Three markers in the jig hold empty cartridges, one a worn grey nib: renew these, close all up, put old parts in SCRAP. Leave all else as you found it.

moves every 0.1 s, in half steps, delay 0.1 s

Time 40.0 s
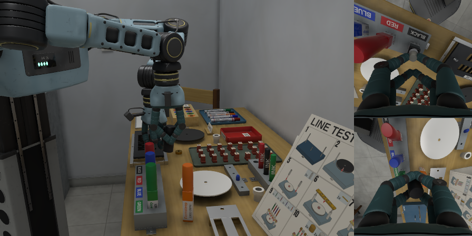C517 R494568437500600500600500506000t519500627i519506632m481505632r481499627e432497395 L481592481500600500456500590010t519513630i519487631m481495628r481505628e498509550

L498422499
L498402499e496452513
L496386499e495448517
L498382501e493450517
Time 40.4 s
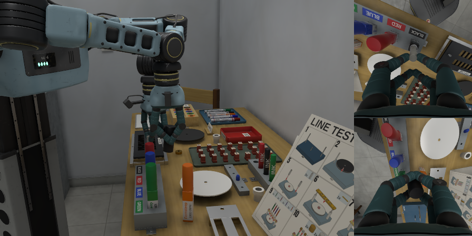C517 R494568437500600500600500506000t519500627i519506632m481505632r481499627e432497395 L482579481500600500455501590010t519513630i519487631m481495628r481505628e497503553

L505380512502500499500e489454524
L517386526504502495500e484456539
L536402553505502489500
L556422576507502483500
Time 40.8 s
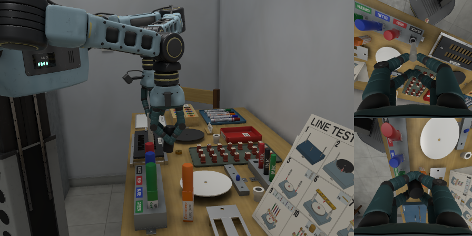C517 R494568437500600500600500506000t519500627i519506632m481505632r481499627e432497395 L484561484503600500456501590010t519513630i519487631m481495628r481505628e495496558

L571452595509504478500
L579478606512504474500
L581506611513504471500
L581526611514504469500
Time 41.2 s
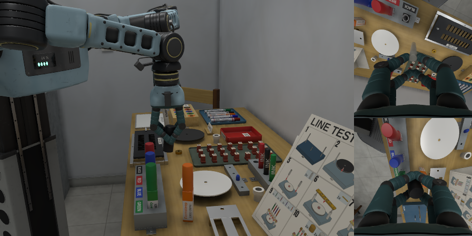C517 R494568438500600500600500506000t519500627i519506632m481505632r481499627e431497395 L496556499515599504458502591010t519513630i519487631m481495628r481505628e488497573

L581538611514504469500
L581544611514504467500
L581546611516506467500
L579546610517506465500
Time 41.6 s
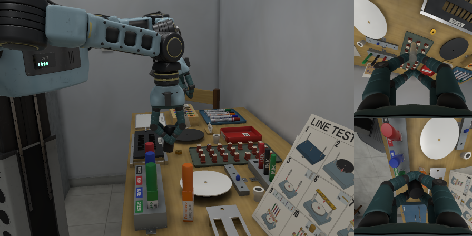C517 R494568438500600500600500506000t519500627i519506632m481505632r481499627e431498395 L509562516530595510461503592010t519513630i519487631m481495628r481505628e478503585

L579546610517506465500
L579546612515504465500
L579546612515504465500
L579546612515506465500
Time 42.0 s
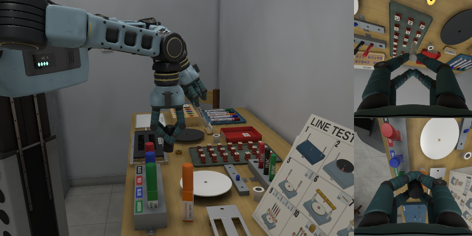C517 R494568438500600500600500506000t519500627i519506632m481505632r481499627e431498395 L522569532547587516464503593010t519513630i519487631m481495628r481505628e468508594

L579546612514506467500e441518530
L576544607514506467500e451516525
L562538592513506472500
L547528571509504478500
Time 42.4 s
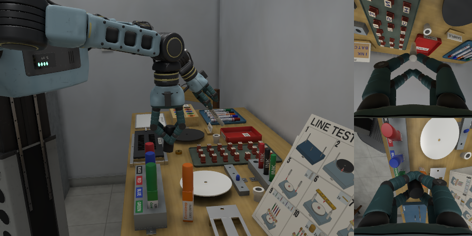C517 R494568438500600500600500506000t519500627i519506632m481505632r481499627e431498395 L535575549561577520467502594010t519513630i519487631m481495628r481505628e459510598

L528518546
hold
hold
L499500502502500499500
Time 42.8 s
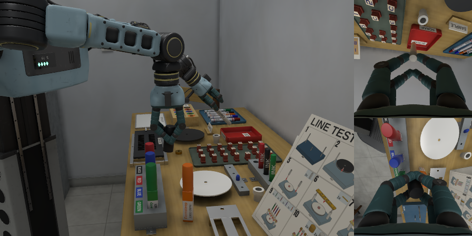C517 R494568438500600500600500506000t519500627i519506632m481505632r481499627e431498395 L539578554565573521468502595010t519513630i519487631m481495628r481505628e457510599

hold
hold
L510504514502502494500
L525510528503502490500
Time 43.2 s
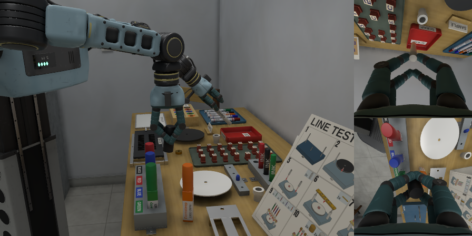C517 R494568437500600500600500506000t519500627i519506632m481505632r481499627e431498395 L539578555566572521468501595010t519513630i519487631m481495628r481505628e458510599

L545520551505502483500
L561528569508504480500
L574534581510504476500
L576538586510504474500
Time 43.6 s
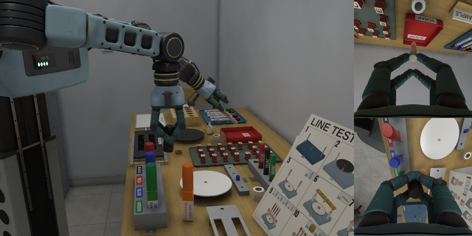C517 R494568438500600500600500506000t519500627i519506632m481505632r481499627e431498395 L548582564573565522469501595010t519513630i519487631m481495628r481505628e459510598

L570546580510504476500
L559556566508504480500
L542562548507504485500
L526566531
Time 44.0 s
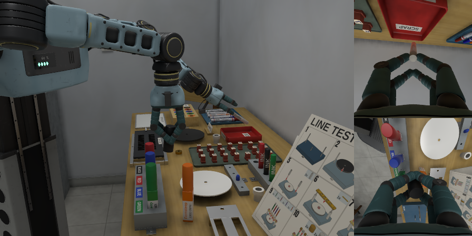C517 R494568438500600500600500506000t519500627i519506632m481505632r481499627e431498395 L558590575580555524471500596010t519513630i519487631m481495628r481505628e465510595

L514562517502502494500
L504554507t500489496i500519492m500512494r500488494e539516468
L499536502501500498500t500496499i500507498m500504498r500496498e525514478
Lt500501500i500499500m500499500r500501500
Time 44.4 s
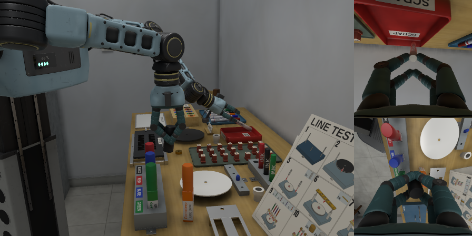C517 R494568437500600500600500506000t519500627i519506632m481505632r481499627e431498395 L560599578581553524472500596011t519513631i519487631m481494628r481506628e471512591

Lt500503500i500497500m500497500r500503500
Lt500505499i500495499m500495500r500505500
Lt500507500i500493499m500490501r500510501
Lt500505500m500489502r500511502
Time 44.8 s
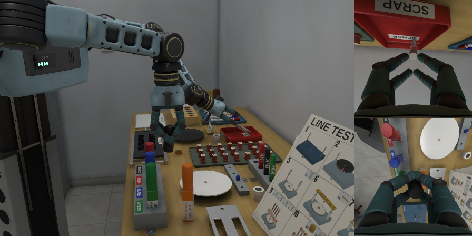C517 R494568438500600500600500506000t519500627i519506632m481505632r481499627e431498395 L560600577581553524472500596020t519518630i519482631m481489629r481511628e472513590

Li500497500m500491502r500509502
L496494499m500494502r500506502
L490474497
L486448491t500500501m500498501r500502501
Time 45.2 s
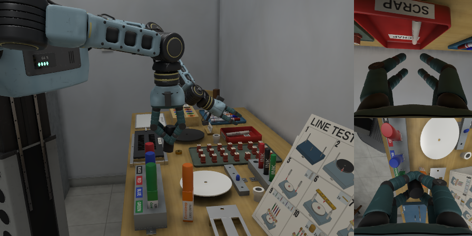C517 R494568438500600500600500506000t519500627i519506632m481505632r481499627e431498395 L560599577581553524472500596026t519521630i519479631m481480631r481519631e471512591

L482420469499502502500
L482406442500506506500m500499500r500501500
L491418407498510512500
L502444377499512516500
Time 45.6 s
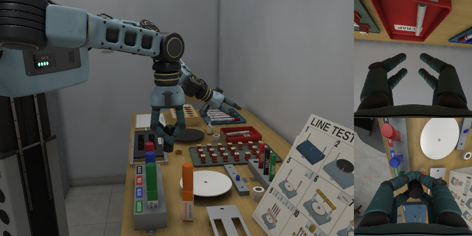C517 R494568438500600500600500506000t519500627i519506632m481505632r481499627e431498395 L558587571580555522474500596026t519521631i519479631m481479631r481521631e465509595

L510466359499514518500
L515480350498514520500
L515484348498514520500
L514486345498516520500
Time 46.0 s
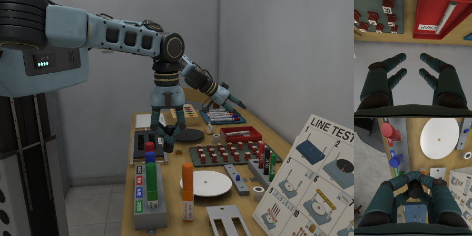C517 R494568437500600500600500506000t519500627i519506632m481505632r481499627e431498395 L560583548576564516480498598026t519521631i519479631m481479631r481521631e474510589

L514486345498516520500
L514486345498516520500
L514488345497516522500e575496406
L514488345497514522500
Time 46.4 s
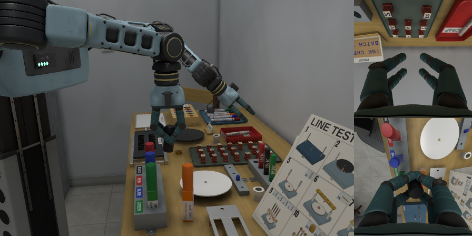C517 R494568438500600500600500506000t519500627i519506632m481505632r481499627e431497395 L563582525569572510489497599026t519521631i519479631m481479631r481521631e485511577

L514486345496514520500
L514486345496514520500
L514486345496516520500
L514486345498516520500
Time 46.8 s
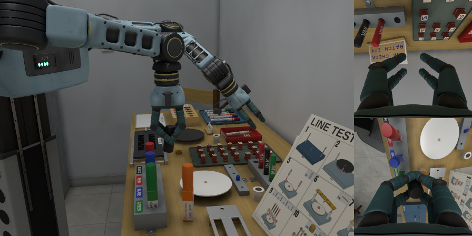C517 R494568437500600500600500506000t519500627i519506632m481505632r481499627e431498395 L566580501561579504496498600026t519521631i519479631m481479631r481521631e494511561

L515486348498516520500
L513490354498514520500
L509506381497512516500
L505520416497508510500
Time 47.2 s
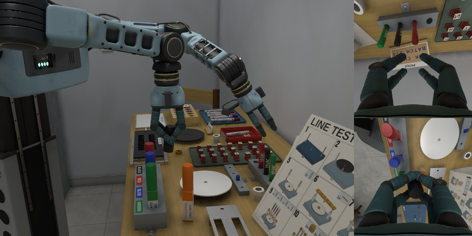C517 R494568437500600500600500506000t519500627i519506632m481505632r481499627e431497395 L569579479552585499504499600026t519521631i519479631m481479631r481521631e499512541

L501522454
hold
hold
hold
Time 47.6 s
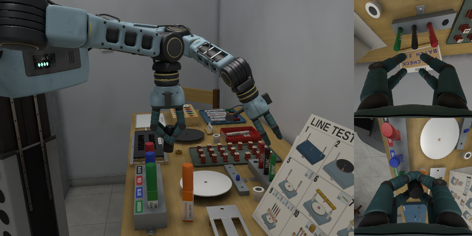C517 R494568437500600500600500506000t519500627i519506632m481505632r481499627e431497395 L569582473550586497506500600026t519521631i519479631m481479631r481521631e499514535

hold
L496498501500500500500
L498502501
L503518503
L508536507
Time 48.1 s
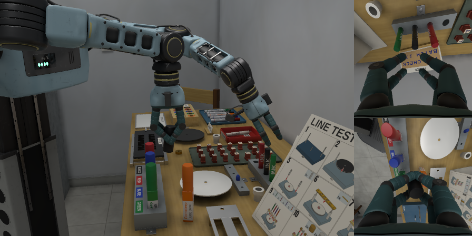C517 R494568437500600500600500506000t519500627i519506632m481505632r481499627e431497395 L569583473550586497506500600026t519521631i519479631m481479631r481521631e499514535

L508548507e497520476
L505550504
L501536502
L498520501
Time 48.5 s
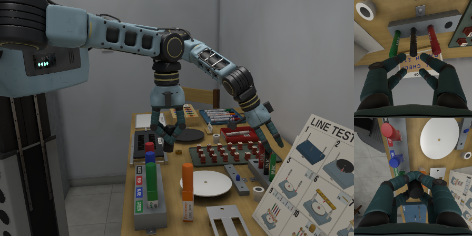C517 R494568437500600500600500506000t519500627i519506632m481505632r481499627e431497395 L571591474550587497506500600026t519521631i519479631m481479631r481521631e498517532

hold
Lt500494500i500504500m500505500r500495500
hold
Lt500494499i500504500m500505500r500495500
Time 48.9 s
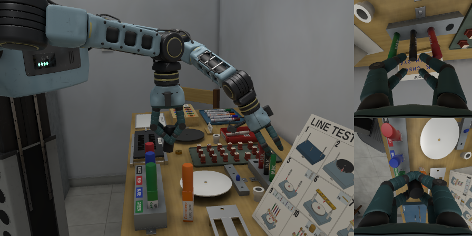C517 R494568438500600500600500506000t519500627i519506632m481505632r481499627e431497395 L571592474550586497506500600020t519517631i519481631m481482631r481518631e498518532

Lt500495499i500504500m500505500r500495500
Lt500496500i500504500m500505500r500495500
Li500504500
Lt500498499i500504498m500504498r500496498
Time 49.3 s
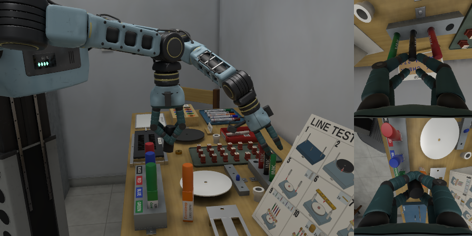C517 R494568437500600500600500506000t519500627i519506632m481505632r481499627e431497395 L571592474550586497506500600013t519513631i519484631m481487631r481513631e498518532

Lt500492496i500513495m500512495r500488495
Lt500487493i500521490m500519490r500481490
Lt500486493i500522489m500519490r500481490
Lt500486494i500524489
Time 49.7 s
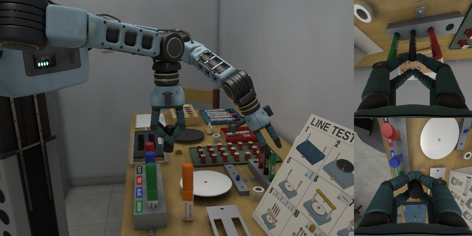C517 R494568437500600500600500506000t519500627i519506632m481505632r481499627e431497395 L571592474550586497506500600010t519511630i519485630m481494628r481506628e498518532

hold
Lm500515492r500485492
Li500523489
L496494499
L496474499
L496450499
L489422501
